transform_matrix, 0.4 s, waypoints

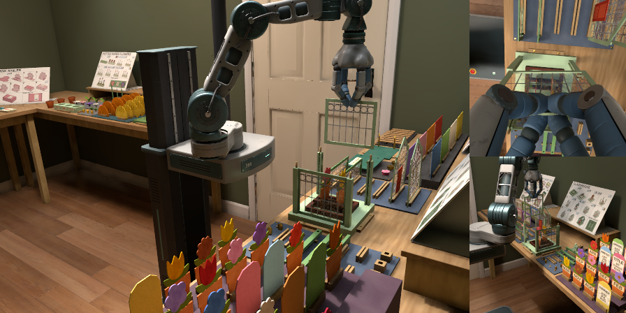R 446 120 320, 0 0 -100, 77 -63 0, 2, tips 0 -11 156, 11 0 156, 0 10 157, -10 0 157. Base. Camera 868 -980 552, -58 75 -32, 80 60 -4
matrix: 0.632 0.775 0.003 0.446 0.775 -0.632 0.000 0.120 0.002 0.002 -1.000 0.320; gripper: 0.002; thumb: 0.000 -0.011 0.156; index: 0.011 0.000 0.156; middle: 0.000 0.010 0.157; ring: -0.010 0.000 0.157
base: 0.000 0.000 0.000

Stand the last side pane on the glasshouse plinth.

matrix: 0.697 0.717 0.003 0.442 0.717 -0.697 0.000 0.112 0.002 0.002 -1.000 0.300; gripper: 0.000; thumb: 0.000 0.012 0.140; index: -0.023 0.000 0.129; middle: 0.000 -0.027 0.127; ring: 0.026 0.000 0.127
base: 0.000 0.000 0.001
